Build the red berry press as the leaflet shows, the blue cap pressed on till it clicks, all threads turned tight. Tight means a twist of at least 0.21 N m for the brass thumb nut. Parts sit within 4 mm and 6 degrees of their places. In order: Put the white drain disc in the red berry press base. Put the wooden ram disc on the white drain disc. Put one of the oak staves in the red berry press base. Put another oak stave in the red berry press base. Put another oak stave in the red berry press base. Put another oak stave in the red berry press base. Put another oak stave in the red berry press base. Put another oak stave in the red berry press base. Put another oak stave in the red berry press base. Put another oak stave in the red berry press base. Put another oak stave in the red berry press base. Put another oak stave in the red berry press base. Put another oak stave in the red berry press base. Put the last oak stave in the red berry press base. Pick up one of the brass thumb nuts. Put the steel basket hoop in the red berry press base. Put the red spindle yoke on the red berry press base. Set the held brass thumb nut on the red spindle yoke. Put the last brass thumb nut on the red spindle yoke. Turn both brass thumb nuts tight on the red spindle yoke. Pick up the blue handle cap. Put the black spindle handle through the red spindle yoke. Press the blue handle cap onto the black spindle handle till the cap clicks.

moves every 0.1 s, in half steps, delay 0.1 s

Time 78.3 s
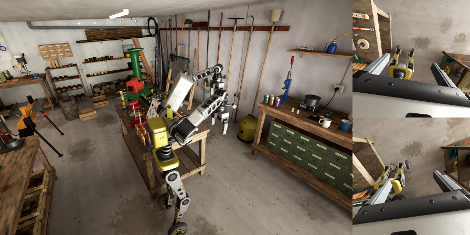C529 R563646471500600499536499407110e512613425 L575630552501600500537500407110e518609580

B568500505
B571500505
B573500505
B573500505
B574500505
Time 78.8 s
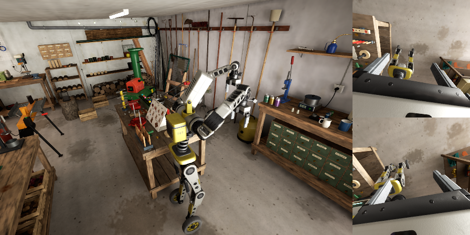C529 R599646487500600499538499408110e549613440 L610630569500600500539500408110e552609595

B574501505
B573501505
B572501505
B571500505
B568500505
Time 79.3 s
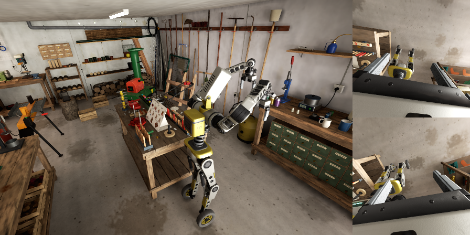C529 R633646503500600499540499408110e579613453 L642630584500600500540500408110e580609608

B565500505
B561500505
B557500504
B553500504
B548500503
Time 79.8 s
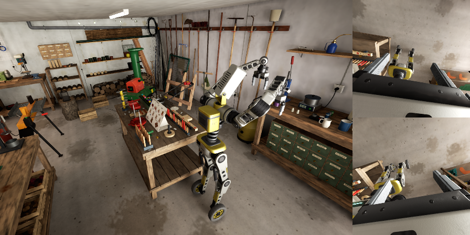C529 R667646519500600499541499409110e618613470 L675630601500600500542500409110e616609625

B542500503
B537501503
B531501502
B525500501
B518500501
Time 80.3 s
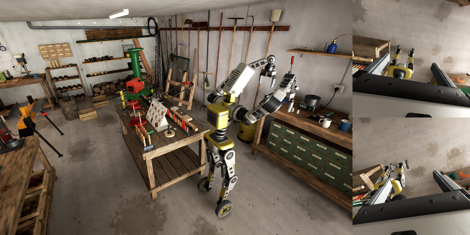C529 R683646527500600499542499409110e633613478 L690630609500600500543500410110e630609632

B511500501
B505500501
hold
hold
hold
